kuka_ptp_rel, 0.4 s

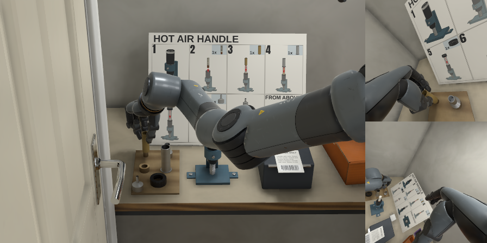R joints 91 59 -53 107 -105 95 -115, 505 -38 475, 0 0 -100, 100 0 0, 96, tips 17 -13 122, 29 106 123, 6 107 125, -18 107 121. L joints 46 29 -42 50 35 -42 28, 762 261 72, 4 0 -100, -100 2 -4, 10, tips 17 -33 123, 25 -60 124, 6 -60 125, -13 -40 63. Torso joints 764. Camera -388 891 909, 72 -46 -52, -54 -84 -1

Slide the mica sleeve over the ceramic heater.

L: PTP_REL {A1 0.14, A2 5.65, A3 3.79, A4 12.84, A5 0.99, A6 -10.86, A7 1.04}
L: GRIP(0.0)
L: SET_middle({middle_x 0.0, middle_y 1.0, middle_z -0.2})
L: SET_ring({ring_x -0.1, ring_y 0.0, ring_z -2.8})
